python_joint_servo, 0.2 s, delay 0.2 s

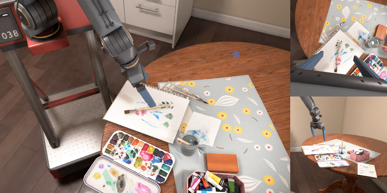R joints -28 17 126 34 28 100, 470 305 141, 7 34 -94, 98 -19 0, 128. Torso joints 588. Camera 1039 70 897, -57 22 -79, 38 93 -1
arm.servo_j([-0.492, 0.299, 2.193, 0.600, 0.496, 1.745])
arm.gripper.move(0.128)
torso.move(0.588)

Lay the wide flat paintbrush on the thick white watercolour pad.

finish()
